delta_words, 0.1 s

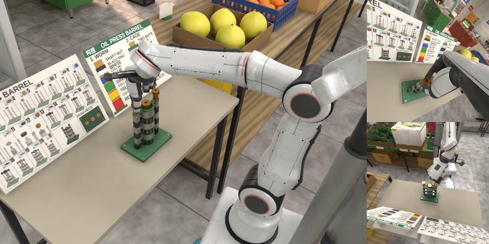R -122 725 881, -1 100 -1, -29 0 96, 9, tips 22 45 176, 22 88 178, 9 62 91, -14 58 81, -31 59 73. Base. Camera 959, 4 67 74, 100 -6 0

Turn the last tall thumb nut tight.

R away 1 cw 19 tipright 1 close 9t502526491i504474490m500501499r500501500l500501499 B500500500
